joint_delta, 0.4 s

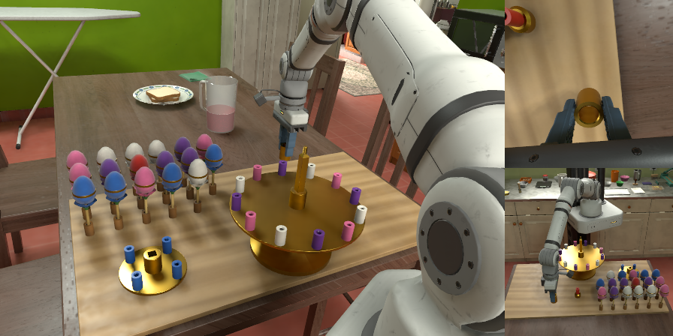R joints 42 65 61 0 54 -104, 585 -466 87, 0 0 -100, 88 -47 0, 31. Torso joints 542. Base. Camera 77 297 535, 55 -68 -49, -75 -66 7

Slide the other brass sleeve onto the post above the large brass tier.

R489384669498448461469 B500500500
